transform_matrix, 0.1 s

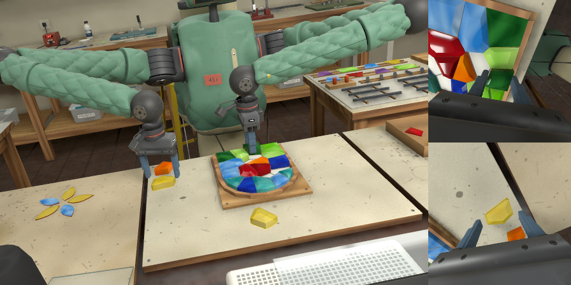R 585 -266 840, 0 1 -100, -33 -94 0, 79. L 519 11 846, 0 0 -100, -100 1 0, 48. Camera 1546 -165 1371, -90 6 -43, 13 98 -13
right matrix: 0.943 -0.332 -0.002 0.585 -0.332 -0.943 0.005 -0.266 -0.004 -0.004 -1.000 0.840; gripper: 0.079
left matrix: -0.006 -1.000 -0.003 0.519 -1.000 0.006 -0.001 0.011 0.001 0.003 -1.000 0.846; gripper: 0.048

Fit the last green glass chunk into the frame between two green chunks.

right matrix: 0.943 -0.332 -0.002 0.585 -0.332 -0.943 0.006 -0.267 -0.004 -0.005 -1.000 0.830
left matrix: 0.001 -1.000 -0.004 0.520 -1.000 -0.001 0.000 0.011 0.000 0.004 -1.000 0.841; gripper: 0.039
